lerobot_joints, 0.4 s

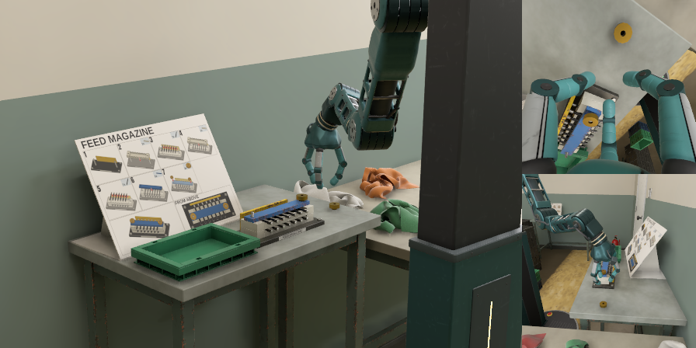R joints 30 27 76 23 -71 143, 536 -218 95, -1 1 -100, -100 -9 1, 41, tips 0 -29 153, 25 15 153, -25 14 153. Torso joints 836. Base. Camera -1050 1246 707, 76 -60 -27, -62 -78 0
{"j1.pos": 30.3, "j2.pos": 26.8, "j3.pos": 76.3, "j4.pos": 23.5, "j5.pos": -70.9, "j6.pos": 143.2, "grip.pos": 28, "thumb_x.pos": 0.0, "thumb_y.pos": -28.8, "thumb_z.pos": 152.7, "index_x.pos": 25.3, "index_y.pos": 14.6, "index_z.pos": 152.7, "middle_x.pos": -25.0, "middle_y.pos": 14.4, "middle_z.pos": 152.7, "t1.pos": 836.0, "forward.pos": 0.0, "left.pos": 0.0, "turn_left.pos": 0.0}

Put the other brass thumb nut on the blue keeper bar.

{"j1.pos": 33.5, "j2.pos": 33.8, "j3.pos": 56.1, "j4.pos": 21.0, "j5.pos": -55.4, "j6.pos": 145.2, "grip.pos": 28, "thumb_x.pos": 0.0, "thumb_y.pos": -28.6, "thumb_z.pos": 152.5, "index_x.pos": 25.5, "index_y.pos": 15.0, "index_z.pos": 152.8, "middle_x.pos": -24.9, "middle_y.pos": 14.7, "middle_z.pos": 152.6, "t1.pos": 836.0, "forward.pos": 0.0, "left.pos": 0.0, "turn_left.pos": 0.0}
